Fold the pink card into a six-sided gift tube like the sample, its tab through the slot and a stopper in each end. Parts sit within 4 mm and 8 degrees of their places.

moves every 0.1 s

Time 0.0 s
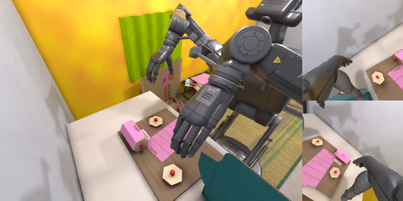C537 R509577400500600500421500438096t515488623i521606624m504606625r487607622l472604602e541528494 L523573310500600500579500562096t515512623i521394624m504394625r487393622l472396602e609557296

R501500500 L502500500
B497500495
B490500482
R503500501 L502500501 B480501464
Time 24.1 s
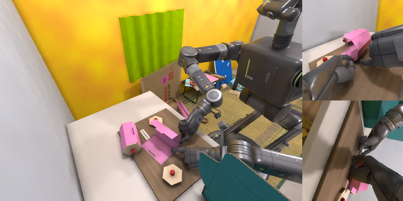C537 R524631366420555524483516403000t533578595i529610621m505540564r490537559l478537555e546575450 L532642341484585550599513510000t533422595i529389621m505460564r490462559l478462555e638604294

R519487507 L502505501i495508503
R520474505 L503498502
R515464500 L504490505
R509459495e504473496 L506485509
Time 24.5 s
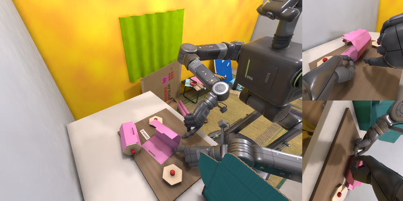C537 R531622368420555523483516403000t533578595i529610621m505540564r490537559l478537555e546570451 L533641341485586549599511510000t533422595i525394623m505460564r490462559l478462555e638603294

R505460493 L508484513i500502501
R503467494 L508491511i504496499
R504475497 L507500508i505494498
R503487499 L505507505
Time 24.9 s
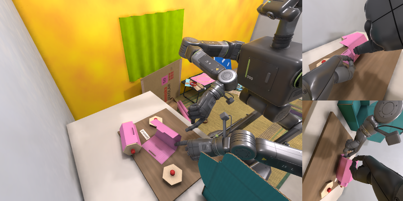C537 R533608365420555523483516403000t533578595i529610621m505540564r490537559l478537555e548562449 L535637345486586549599510510000t533422595i527393623m505460564r490462559l478462555e639602293

L503509504
L502511503
L503510503
L507502506
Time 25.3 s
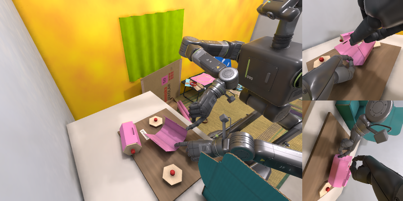C537 R533606365420555524483517403000t533578595i529610621m505540564r490537559l478537555e548561449 L536641346486586549599510510000t533422595i529390622m505460564r490462559l478462555e640604294

L511492510
R501500501 L514489513
L516492514
L514498513
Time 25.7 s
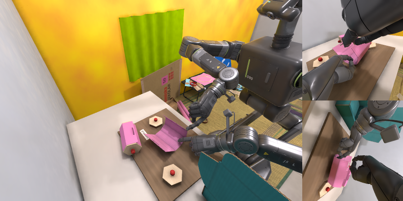C537 R533606365420555524483517403000t533578595i529610621m505540564r490537559l478537555e548561449 L541637351486586549599510510000t533422595i529390622m505460564r490462559l478462555e642603293

L510501510
L506506506
L504509504
L503511503
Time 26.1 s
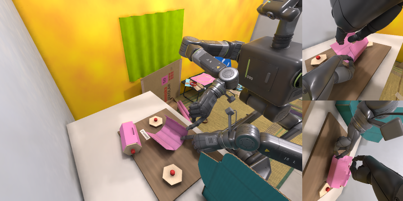C537 R533606365420555524483517403000t533578595i529610621m505540564r490537559l478537555e548561449 L544639354486586549599510510000t533422595i529390622m505460564r490462559l478462555e643604293

L503510503e501500500
L502507502
hold
hold
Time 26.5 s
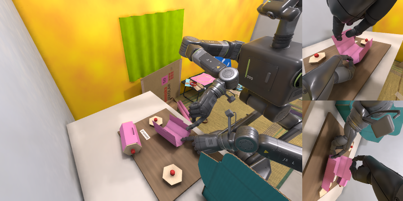C537 R533606365420555524483517403000t533578595i529610621m505540564r490537559l478537555e548561449 L545641354486586549599510510000t533422595i529390621m505460564r490462559l478462555e644604293

hold
L504489494
L507476487
L509469487
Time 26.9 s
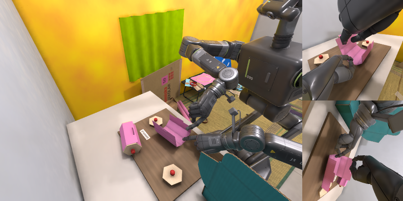C537 R533606365420555524483517403000t533578595i529610621m505540564r490537559l478537555e548561449 L546635351486586549599510510000t533422595i529390621m505460564r490462559l478462555e646601291

L509471492
L506482497500500500500
hold
hold
hold
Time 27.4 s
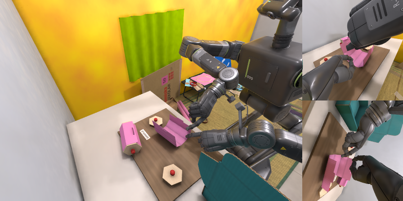C537 R533606365420555524483517403000t533578595i529610621m505540564r490537559l478537555e548561449 L548629349486586549599510510000t533422595i529390621m505460564r490462559l478462555e648598290

hold
Lt500501502i499500500
Lt499515515i496501501m500499502
Lt493547531i491502502m501499505r500500502l500500501
Lt487572527i492504502m501498507r500499504
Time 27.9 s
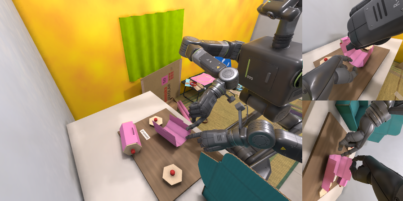C537 R533606365420555524483517403000t533578595i529610621m505540564r490537559l478537555e548561449 L548629349486586549599510510012t529452620i522391623m506459567r490462560l478462555e648598290

Lt487565513i492504502m501499506r500498506l501500502
Lt489544499i494502501m500498505l501499504
Lt493523495m500498504r500499503
hold
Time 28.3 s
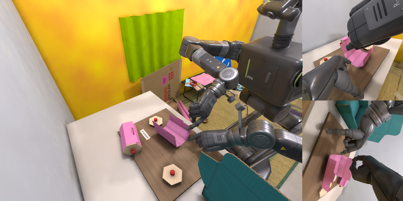C537 R533606365420555524483517403000t533578595i529610621m505540564r490537559l478537555e548561449 L548629349486586549599510510068t516509624i515395624m506457574r490460566l479462559e648598290

hold
Rt500499502
Rt499484516i496499501m500501502 Lt500501500
Rt494457529i491497502m501501505r500501501l500500501
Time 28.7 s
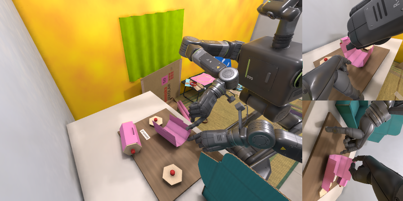C537 R533606365420555524483517403000t533569605i526610622m505541565r490537559l478537555e548561449 L548629349486586549599510510072t515513623i515396624m506456575r490460566l479461559e648598290

Rt489432527i489496502m501502507r500501503l501500501
Rt486432513i492496502m501501506r500502506l501501504
Rt487451500i495498501m500502505
Rt492475495m500502504
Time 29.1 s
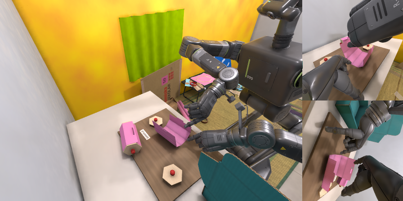C537 R533606365420555524483517403065t517494625i516606624m506542573r490539565l479538558e548561449 L548629349486586549599510510072t515513623i515396624m506456575r490460566l479461559e648598290

Rt497490497
Rr500501501l500501501
hold
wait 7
R492500507499499499500t500509502i500490502 L494489502497499501500t500496501i500504501
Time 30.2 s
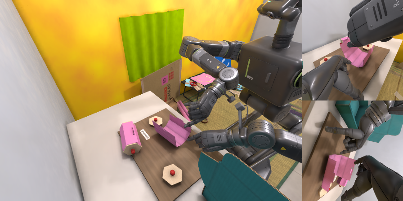C537 R533606365420555524483517403072t515488623i515606624m506544575r490540566l478539560e548561449 L548629349486586549599510510072t515513623i515396624m506456575r490460566l479461559e648598290

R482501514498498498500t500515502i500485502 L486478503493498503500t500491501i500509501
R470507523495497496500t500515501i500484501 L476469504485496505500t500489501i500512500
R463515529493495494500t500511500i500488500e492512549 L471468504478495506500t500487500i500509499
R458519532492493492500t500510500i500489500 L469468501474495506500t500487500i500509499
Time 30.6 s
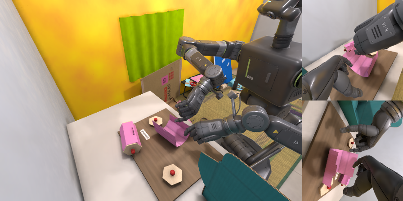C537 R522609372423561517488512401046t515505625i515587625m506544575r490540566l478539560e544564463 L539618349480593531598517512052t515500624i515409625m506456575r490460566l479461559e637595292

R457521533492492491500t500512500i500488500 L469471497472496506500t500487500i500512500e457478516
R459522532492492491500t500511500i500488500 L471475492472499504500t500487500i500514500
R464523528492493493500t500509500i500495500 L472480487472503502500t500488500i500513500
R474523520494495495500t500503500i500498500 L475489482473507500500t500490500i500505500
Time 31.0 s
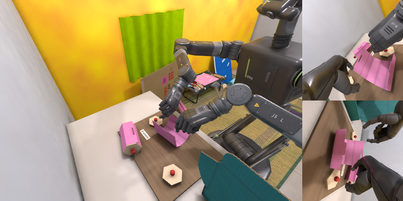C537 R504618383430571502500502400026t515518625i515574626m506544575r490540566l478539560e543572483 L527608343476597493597524505028t515484624i515425625m506456575r490460566l479461559e621586298

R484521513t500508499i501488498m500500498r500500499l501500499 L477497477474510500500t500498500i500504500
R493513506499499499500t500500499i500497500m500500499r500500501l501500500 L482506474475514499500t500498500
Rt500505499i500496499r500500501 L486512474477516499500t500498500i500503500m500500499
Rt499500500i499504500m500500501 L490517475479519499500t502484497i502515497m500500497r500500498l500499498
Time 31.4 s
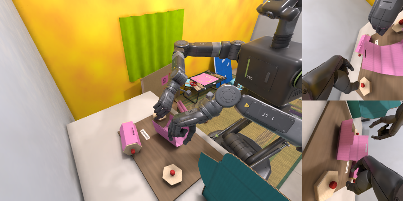C537 R499624386432573498502500400020t515522624i516569625m506544573r490540566l479539560e544575487 L519609332475590464596518479022t515479624i515429625m506456574r490460566l479461559e618583299

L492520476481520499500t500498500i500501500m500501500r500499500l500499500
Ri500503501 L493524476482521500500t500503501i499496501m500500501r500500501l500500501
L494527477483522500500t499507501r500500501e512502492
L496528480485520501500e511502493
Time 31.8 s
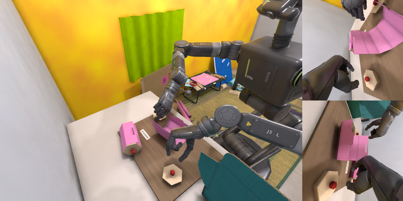C537 R500624386432573499502500400020t515522624i515572625m506544574r490540566l479539560e544576487 L515618321464579451585506448019t515477624i515429625m506457574r490460566l478461560e622584297

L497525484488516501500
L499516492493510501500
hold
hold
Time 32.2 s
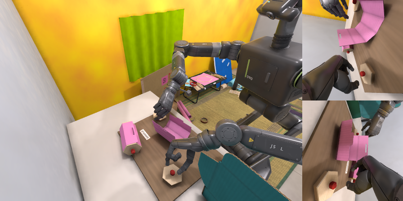C537 R500624386432573499502500400020t515522624i515572626m506544574r490540566l479539560e544576487 L514624317456573448576500435020t515478624i515429626m506456574r490460566l478461560e625585295

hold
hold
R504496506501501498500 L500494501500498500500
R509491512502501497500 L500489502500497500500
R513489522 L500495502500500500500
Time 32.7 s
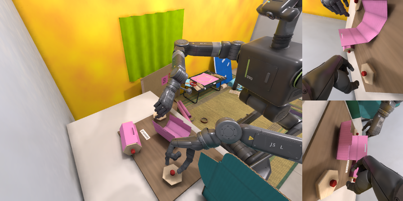C537 R501622388433575500501501400020t515522624i515572626m506544574r490540566l479539560e544574488 L514622317457573447578500437020t515478624i515429626m506456574r490460566l478461560e624584295

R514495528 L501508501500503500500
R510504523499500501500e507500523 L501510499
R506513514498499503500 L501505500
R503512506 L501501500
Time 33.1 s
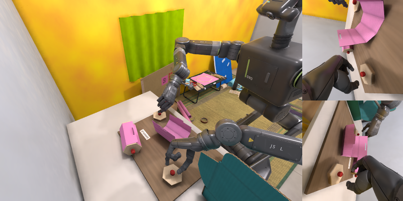C537 R505623397432574499502500400020t515522624i515572626m506544574r490540566l479539560e546574498 L514624317456573448576500435020t515478624i515429626m506456574r490460566l478461560e625585295

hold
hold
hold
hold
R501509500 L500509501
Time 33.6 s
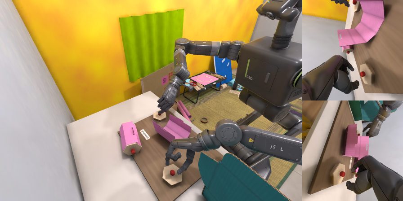C537 R505624397432573498502500400020t515522624i515572626m506544574r490540566l479539560e546575499 L514624317456573449576500435020t515478624i515429626m506456574r490460566l478461560e625585295

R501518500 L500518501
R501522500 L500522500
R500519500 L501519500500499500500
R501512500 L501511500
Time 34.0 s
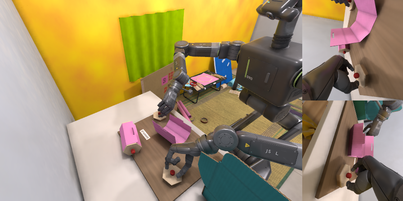C537 R505631397432573499502500400020t515522624i515572626m506544574r490540566l479539560e546580498 L514632317456573448576500435020t515478624i515429626m506456574r490460566l478461560e625589296

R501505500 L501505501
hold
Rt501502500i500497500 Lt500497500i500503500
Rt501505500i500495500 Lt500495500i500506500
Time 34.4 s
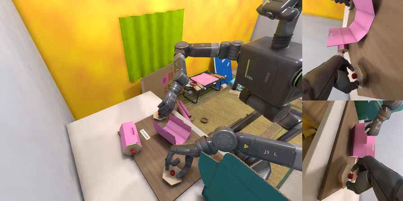C537 R505633397432573498502500400019t515523624i515570626m506544574r490540566l479539560e546581498 L514633317456573448576500436018t515476624i515430626m506456574r490460566l478461560e624590296

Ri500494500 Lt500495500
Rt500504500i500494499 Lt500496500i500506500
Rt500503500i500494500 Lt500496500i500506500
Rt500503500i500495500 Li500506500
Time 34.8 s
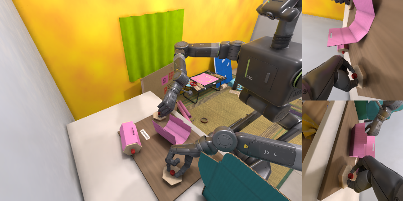C537 R505633397432573498502500400011t515528624i515564626m506544574r490540566l479539560e546581498 L514633317456573448576500435009t515471624i515438626m506456574r490460566l478461560e624590296

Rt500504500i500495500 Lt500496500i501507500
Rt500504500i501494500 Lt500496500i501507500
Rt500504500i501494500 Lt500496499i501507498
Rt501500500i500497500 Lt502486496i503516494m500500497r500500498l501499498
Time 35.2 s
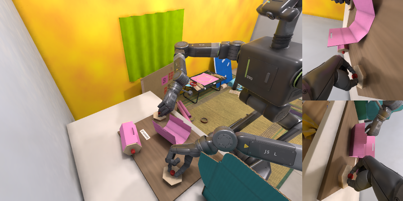C537 R505632397432573498502500400007t515530625i515560627m506544574r490540566l479539560e546581498 L514633317456573448576500435006t515470625i516442626m506456574r490460566l478461560e624590296

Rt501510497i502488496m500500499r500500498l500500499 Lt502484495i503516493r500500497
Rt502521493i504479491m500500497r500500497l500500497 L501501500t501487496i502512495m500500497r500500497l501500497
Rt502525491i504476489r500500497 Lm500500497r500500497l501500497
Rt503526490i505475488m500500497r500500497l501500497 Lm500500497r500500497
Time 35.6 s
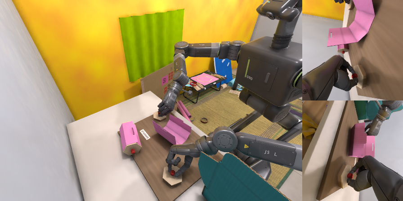C537 R504632397431573498502499400004t517531624i518558626m507544571r490540563l479539557e546581498 L514633317456573448576500436005t515469624i516442625m506456570r490460562l479460556e625590296

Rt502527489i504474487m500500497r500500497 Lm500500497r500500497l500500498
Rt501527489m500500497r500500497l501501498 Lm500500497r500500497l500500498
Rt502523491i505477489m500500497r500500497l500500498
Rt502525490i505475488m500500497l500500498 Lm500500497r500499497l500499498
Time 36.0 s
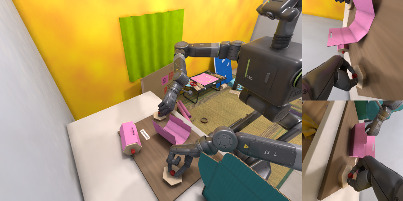C537 R505632397432573499502500400004t515532624i516558625m507544568r490540560l479540554e546581498 L514633317456573448576500436005t515469624i516442625m507456567r490460559l479460554e625590296

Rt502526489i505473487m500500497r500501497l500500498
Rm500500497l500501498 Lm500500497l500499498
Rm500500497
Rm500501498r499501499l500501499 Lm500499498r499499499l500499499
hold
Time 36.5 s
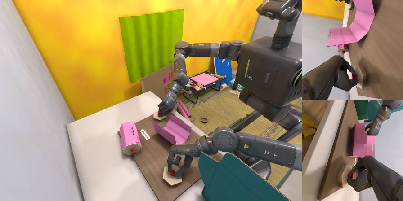C537 R505632397432573498502500400004t516532624i516558625m507545563r490542557l478541552e546581498 L514633317456573448576500436006t515469624i516442625m507455563r490458556l478458551e625590296

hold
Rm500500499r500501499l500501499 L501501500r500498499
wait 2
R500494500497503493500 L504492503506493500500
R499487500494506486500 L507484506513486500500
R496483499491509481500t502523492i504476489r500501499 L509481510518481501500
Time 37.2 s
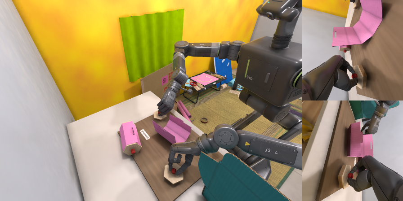C537 R504630397439579498498496400004t514532624i517558626m507545563r490542556l478542551e546578498 L515630318461578451582506443006t515469624i516442625m507455563r490457556l478458551e625590296

R496486499490510478500t503514496i502484494 L511485511519480501500
R494488498489510476500t503511497i502488496 L512488512520480501500e501501500
R493490497488510476500 L512489511519480501500
R492493496488510476500 L512490511520480502500
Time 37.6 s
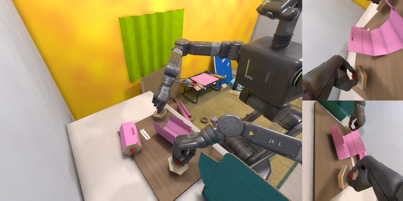C537 R503625396468594493480486403006t515531624i517558626m507545562r490543555l478542551e546575497 L520624323470588464594520472006t515469624i516442625m507455563r490457556l478458551e626591296

R492497495488511476500 L512493511520481502500
R492500495489511476500 L513494511520481502500
R492502495489510476500e497510490 L514494511521482503500
R492503495488510476500 L514495511522482504500
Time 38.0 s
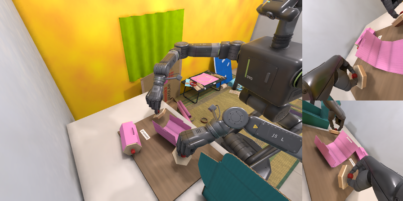C537 R501625393500598482460483410006t515531624i517558626m507545562r490543555l478542551e545579493 L525622328473595483596528505006t515469624i516442625m507455563r490457556l478458551e628594295

R492503495488511477500 L515496511522483504500
R493505495489511477500 L515497511522484504500
R495506494489511476500 L516498512523485504500e511508497
R496507493488511476500 L517499513524486504500e513508497
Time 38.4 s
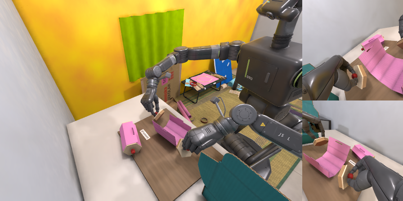C537 R498626390529589465442488420006t515531624i517558626m507545562r490543555l478542551e544586489 L530620334467594507589529536006t515469624i516442625m507455563r490457556l478458551e632598295

R498508493489510477500 L518500513525487505500e515510497
R501510492490509479500 L520502514525488504500
R505510490491508482500 L520506514526490503500
R504506493494505489500 L519511513526491503500
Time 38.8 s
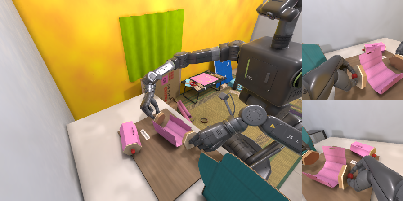C537 R499629386549571449430498429006t515531624i517558626m507545562r490543555l478542551e545593485 L537620341457584532578518559006t515469624i516442625m507455563r490457556l478458551e640603294

R502502498498502496500 L517518511526492503500
L507523508521494502500
L496524504515496501500
L493516502508498500500
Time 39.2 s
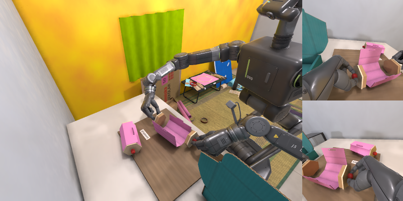C537 R500629385551568447428500430006t515531624i517558626m507545562r490543555l478542551e545594485 L540628345449569551572502569006t515469624i516442625m507455563r490457556l478458551e647611295

hold
hold
Lt503488496i502512496
L501501500
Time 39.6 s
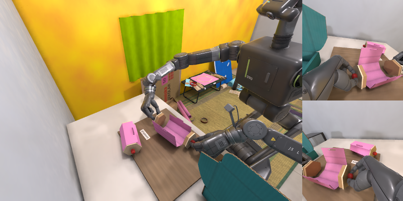C537 R500629385551568448428500430006t515531624i517558626m507545562r490543555l478542551e545594485 L539629345449568552572500570006t515469624i516442625m507455563r490457556l478458551e647612295

R501500498 L498500501
R502498494 L494498501
R505497490t503513497i501488496 L491497504
R507499490 L491499506
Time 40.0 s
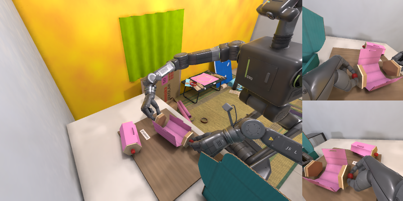C537 R500629383551568447428500430006t515531624i517558626m507545562r490543555l478542551e545594484 L537629345449568552572500570006t516469624i516441625m507455563r490457556l478458551e645612296

R508502492 L492502509e488501505
R508504494 L495504508
R507505496 L497505506
R504507499 L500507504
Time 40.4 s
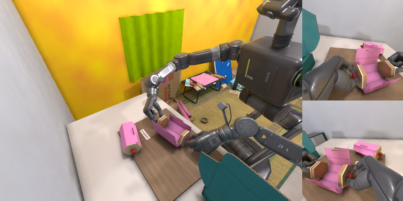C537 R504630380551568448428500430005t516531624i516559626m507545562r490543555l478542551e545594483 L534630348449568552572500570006t516469624i516441625m507455563r490457556l478458551e641613297

R501505501 L501505502
R501503502 L502503501
R501501501 Lt501486496i502513495
Lt500488497i502512496
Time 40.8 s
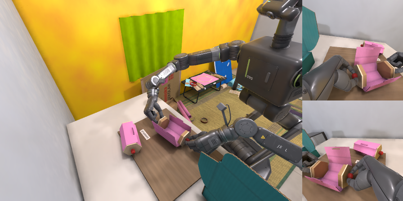C537 R504631380551568448428500430005t516531625i516559626m507545562r490543555l478542551e545595483 L534631349449568552572500570006t516469624i516441625m507455563r490457556l478458551e641614298

Lt501485496i503515495
Rt501509497i502491497 Lt501488497i502512496
Rt500503499i500497499 Lt500496499i500504499
Rt500499500i500501500 Lt500501500i499500500
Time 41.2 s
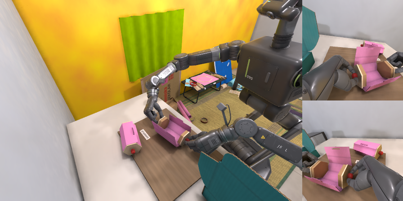C537 R504631380551568448428500430006t516531624i516559626m507545562r490543555l478542551e545595483 L534631349449568552572500570006t516469624i516441626m507455563r490457556l478458551e641614298

Rt500499500 Lt500502500i499499500
Rt500498500i500502500 Lt500502500i500499500
Rt500498500i499502500 Lt500503500i500498499
Rt500496500i499506500m500500502r500499501l500499501 Lt500503500i500497499
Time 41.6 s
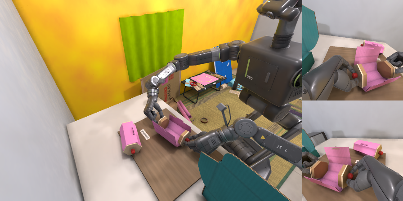C537 R504631380551568448428500430010t516528625i515562626m507545562r490543555l478542551e545595483 L534631349449568552572500570010t516471624i516439626m507455563r490457556l478458551e641614298

Rt500498500r500499502 Li499496500m500500501r500501501l500500501
Rt499500500m500499507r500499505l501498505 Lt499500500i500496500m500501505r500502504l501502503
Rm500499504r500499504l501499504 Lt500499500m500501504r500501503l501502505
Rt499499500i500501500m499499507r500498506l501499506 Lt500502500i500497500m500501507r500501506l500501503
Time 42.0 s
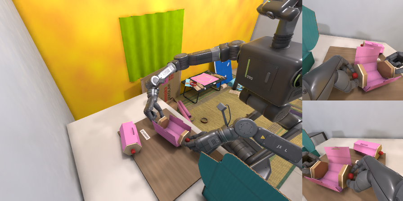C537 R504631380551568448428500430013t515527625i515567626m507544568r490542560l478540555e545595483 L534631349449568552572500570013t515473624i515434625m507456566r490458559l479460554e641614298

R500500502t500494500i500505500m499500505r500499505 L501500499t500506500i500494500m500500504
R498499503m500500505r500499504l501499503 L503499497m499499504r500500503l500500502
R497499505l500500502 L504499496m499500502r500500502
R497498505r500500501l500500501 L505499496m500500502r500500502
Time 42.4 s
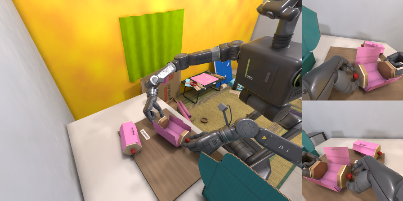C537 R503631381551568447428500430021t515522625i515572626m506543574r490540565l479539559e545595484 L535631348449568552572500570021t515478624i516428625m506456571r490459563l478460557e642613297

Rr500500501 L504499497m500500502l500500502
Lm500500502r500501501
Lr500501501
Ll501500501
hold
hold
Ll500501501
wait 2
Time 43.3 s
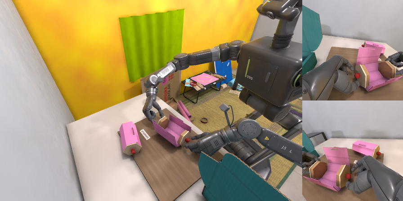C537 R502630382551568448428500430022t515521625i515572626m507543574r490540566l479539560e545595484 L535630347449568552572500570022t515479624i515428625m506456574r490460566l478461560e643613297

Lt500502501i499497500m500500501
Lt500515502i500482499m499496513r500500506l501500501
Lt499534498i501467495m498476534r498492527l501502513
Lt499546487i504455486m498436537r496456547l497480540
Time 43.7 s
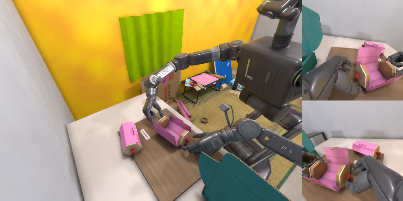C537 R502630382551568448428500430022t515521625i515572626m507543574r490540566l479539560e545595484 L535630347449568552572500570066t515503625i516401623m505443601r491457586l480463570e643613297

Lt500540482i503463484m499423519r494420534l492438538
Lt500524484i504477487m500445500r497426510l489416507
Lt501510491m500476494r502454491l491438483
Lm500490495r503482491l498473480
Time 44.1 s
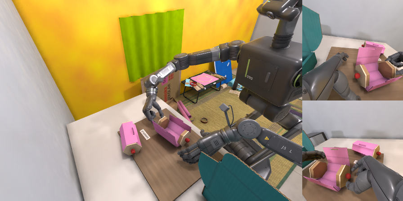C537 R502630382551568448428500430022t515521625i515572626m507543574r490540566l479539560e545595484 L535630347449568552572500570096t515536607i520371607m504374611r485374608l468380589e643613297

Li501499499m500494497r503492495l501494493
R501496499 L498495501499500499500t500496504i501505504m500502503r502503503l503501501
R501487498501500501500e497487499 L495483501496500496500m500504504r501504504
R499479497 L491472503493499494500t500495504i500504504m500504504r500504504l501501501
